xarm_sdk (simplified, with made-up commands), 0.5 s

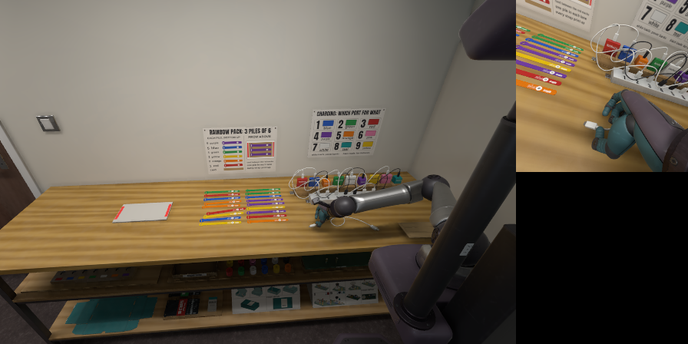R 464 259 32, 3 29 -96, 99 -12 -1, 12, tips 17 28 107, 17 66 108, 6 44 74, -10 40 66, -21 39 60. Base. Camera -380 530 823, 85 0 -52, 0 -100 0
arm.set_servo_cartesian([463.5, 258.6, 32.2, -179.4, -17.2, 83.1])
arm.set_gripper_position(107)
arm.move_thumb(17.2, 27.7, 106.6)
arm.move_index(17.3, 66.0, 107.8)
arm.move_middle(6.0, 43.7, 73.9)
arm.move_ring(-9.9, 40.4, 66.3)
arm.move_little(-21.1, 39.3, 59.6)
base.move(0.0, 0.0, 0.0)

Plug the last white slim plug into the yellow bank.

arm.set_servo_cartesian([461.9, 266.9, 0.7, -179.7, -13.9, 80.0])
arm.set_gripper_position(109)
arm.move_thumb(17.2, 27.8, 106.5)
arm.move_index(16.9, 65.9, 107.8)
arm.move_middle(5.7, 43.8, 73.8)
arm.move_ring(-9.9, 40.4, 66.4)
arm.move_little(-20.8, 39.3, 59.7)
base.move(0.0, 0.1, 0.0)
